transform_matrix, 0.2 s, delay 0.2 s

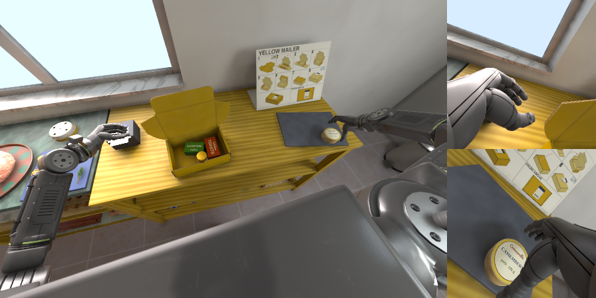R 394 -671 67, 0 0 -100, 98 -21 0, 81, tips 12 -17 100, 17 96 101, 3 96 102, -10 96 98, -23 91 83. L 566 232 188, 22 -85 -47, -97 -25 0, 22, tips 13 -22 105, 18 -57 105, 3 -57 105, -11 -57 102, -23 -59 92. Base. Head -17 58. Camera 118 -21 633, 51 -15 -85, -29 -96 0
right matrix: 0.207 0.978 -0.002 0.394 0.978 -0.207 0.000 -0.671 0.000 -0.002 -1.000 0.067; gripper: 0.081; thumb: 0.012 -0.017 0.100; index: 0.017 0.096 0.101; middle: 0.003 0.096 0.102; ring: -0.010 0.096 0.098; little: -0.023 0.091 0.083
left matrix: 0.119 -0.968 0.223 0.566 -0.457 -0.253 -0.853 0.232 0.881 0.000 -0.473 0.188; gripper: 0.022; thumb: 0.013 -0.022 0.105; index: 0.018 -0.057 0.105; middle: 0.003 -0.057 0.105; ring: -0.011 -0.057 0.102; little: -0.023 -0.059 0.092
base: 0.000 0.000 0.000
head: -0.296 1.013

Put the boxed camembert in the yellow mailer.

right matrix: 0.208 0.978 -0.003 0.395 0.978 -0.208 -0.001 -0.672 -0.002 -0.002 -1.000 0.032; thumb: 0.012 -0.016 0.100; index: 0.017 0.096 0.100; ring: -0.010 0.095 0.099; little: -0.024 0.094 0.081
left matrix: 0.120 -0.968 0.222 0.566 -0.457 -0.253 -0.853 0.232 0.881 0.000 -0.473 0.188; ring: -0.011 -0.057 0.103
head: -0.298 1.011
